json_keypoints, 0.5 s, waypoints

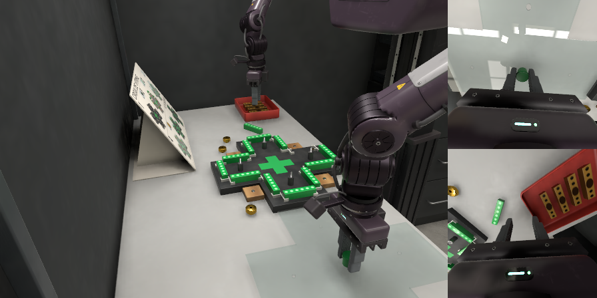R 183 -426 100, 0 0 -100, -65 -76 0, 42. L 384 310 39, 0 0 -100, -20 -98 0, 25. Base. Camera 747 624 511, -32 -82 -46, -92 39 -6
{"right": {"points": [183.4, -425.9, 220.1, 203.7, -402.9, 100.0, 163.3, -449.7, 100.1]}, "left": {"points": [384.2, 309.9, 158.6, 380.0, 288.2, 38.5, 388.9, 332.4, 38.6]}, "base": [0.0, 0.0, 0.000]}

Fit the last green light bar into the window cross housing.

{"right": {"points": [231.4, -365.6, 180.1, 259.9, -355.1, 59.9, 202.1, -377.3, 60.2]}, "left": {"points": [383.7, 310.6, 160.8, 381.9, 300.3, 40.8, 385.8, 320.4, 40.7]}, "base": [-0.3, 0.1, 0.000]}
